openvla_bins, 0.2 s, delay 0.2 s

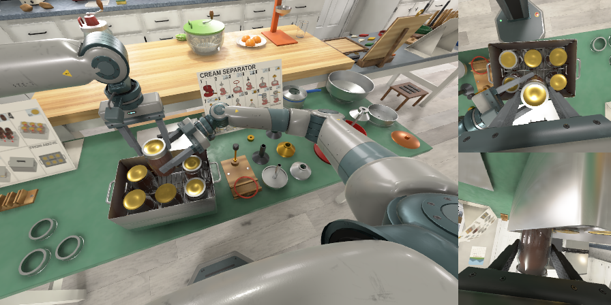R -232 25 573, -78 60 -14, 59 64 -49, 77. L -227 -15 525, 0 61 79, -95 25 -20, 73. Base. Camera 653, 0 -61 -79

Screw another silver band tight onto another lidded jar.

128 128 127 128 123 122 132 128 128 128 128 178 193 125 128 128 128
